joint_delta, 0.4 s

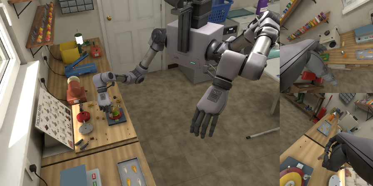R joints 18 21 105 54 -95 -42, 514 -279 165, 2 3 -100, 52 85 3, 1, tips 16 34 108, 22 56 110, 5 44 65, -12 41 58, -27 39 53. L joints -23 142 75 -27 43 166, 592 425 556, 0 0 -100, -100 0 0, 96, tips 15 12 123, 26 -105 124, 5 -106 125, -16 -106 122, -40 -102 103. Torso joints 675. Base. Camera 1147 696 1127, -56 -59 -59, -69 72 -7

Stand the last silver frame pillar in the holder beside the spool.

R430651625698494506499t501503499i500497499m500501499r500500500l500500500 L500500500499500500500 B500500500
